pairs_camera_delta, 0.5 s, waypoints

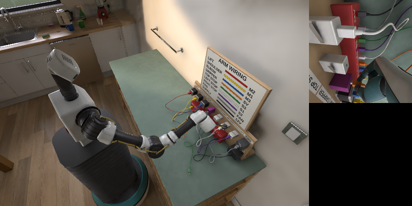R 347 71 1120, 24 -65 72, -4 74 68, 0, tips 15 37 123, 16 59 125, 7 45 63, -10 43 56, -22 42 51. Base. Camera 1039, -6 -69 -72

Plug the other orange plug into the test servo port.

position x=+6 y=-6 z=+0 rotation rx=+0.1 ry=+0.0 rz=+0.0 thumb thumb_x=+5 thumb_y=+26 thumb_z=-12 index index_x=+5 index_y=-27 index_z=-13 middle middle_x=+0 middle_y=+0 middle_z=+0 ring ring_x=+0 ring_y=+0 ring_z=+0 little little_x=+1 little_y=-1 little_z=+1 | base forward=+0 left=+0 turn_left=+0.0
